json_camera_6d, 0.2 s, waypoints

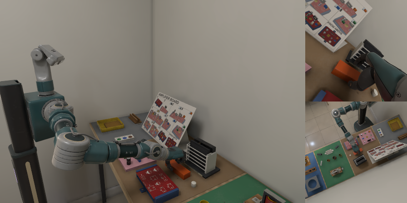R 120 311 934, 28 83 48, 77 -49 41, 57, tips 15 11 125, 24 83 126, 7 82 125, -10 40 66, -22 39 59. Base. Camera 1415, 0 -95 -30
{"arm": {"position": [0.120, 0.311, 0.934], "rotation": [-0.573, -0.250, 0.780, 0.768, -0.495, 0.406], "gripper": 0.057, "thumb": [0.015, 0.011, 0.125], "index": [0.024, 0.083, 0.126], "middle": [0.007, 0.082, 0.125], "ring": [-0.010, 0.040, 0.066], "little": [-0.022, 0.039, 0.059]}, "base": [0.000, 0.000, 0.000]}

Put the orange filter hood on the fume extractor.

{"arm": {"position": [0.121, 0.324, 0.937], "rotation": [-0.573, -0.248, 0.781, 0.768, -0.496, 0.405], "gripper": 0.048, "thumb": [0.015, 0.015, 0.125], "index": [0.024, 0.078, 0.126], "middle": [0.007, 0.077, 0.125], "ring": [-0.010, 0.040, 0.065], "little": [-0.021, 0.039, 0.059]}, "base": [0.000, 0.000, 0.000]}
